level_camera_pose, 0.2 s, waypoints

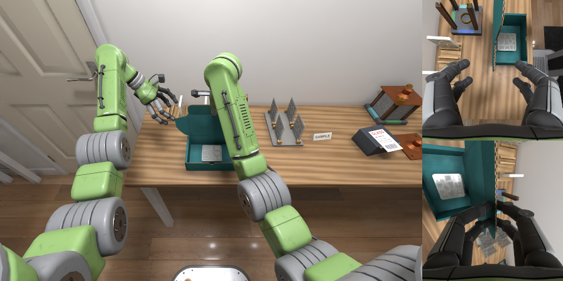R 29 483 540, 0 87 49, 0 -49 87, 0, tips 18 -6 145, 18 7 146, -18 7 146, -18 -7 146. L -160 517 554, 56 83 0, 0 0 -100, 79, tips 18 47 147, 18 -49 147, -18 -47 146, -18 49 147. Base. Head 0 52. Camera 1553, 0 79 62, 100 0 0
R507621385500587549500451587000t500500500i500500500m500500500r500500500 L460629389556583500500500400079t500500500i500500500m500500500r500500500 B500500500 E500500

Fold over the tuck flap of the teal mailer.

R507624381499574567500433574000t500512494i500479488m500478488r500521489 L460629388556583500500500400066t500497500i500512500m500513500r500489500
